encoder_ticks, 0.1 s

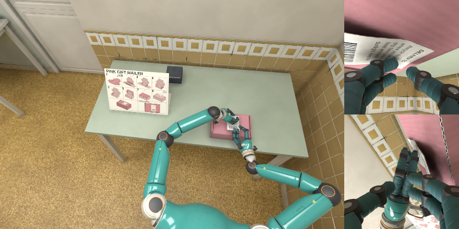R joints 130 77 -107 131 -7 -57 -40, 622 -105 141, 92 37 -13, -27 36 -89, 17, tips 0 -18 145, 12 17 146, -12 17 146. L joints 117 39 -64 66 85 -52 -92, 724 -77 102, 44 -58 -68, 81 58 3, 11, tips 0 15 146, 12 -13 146, -12 -14 147. Torso joints 311. Base. Camera 44 100 1174, 48 16 -86, 27 -96 -3
3529,2923,829,3536,1972,1403,1592,17,0,-18,145,12,17,146,-12,17,146,3384,2486,1315,2803,3020,1454,1006,11,0,15,146,12,-13,146,-12,-14,147,311,0,0,2048

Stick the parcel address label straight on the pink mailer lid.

3529,2922,828,3532,1973,1405,1594,17,0,-18,145,12,16,146,-12,17,146,3377,2479,1308,2794,3015,1457,1002,16,0,15,146,12,-22,150,-12,-14,147,311,0,0,2048
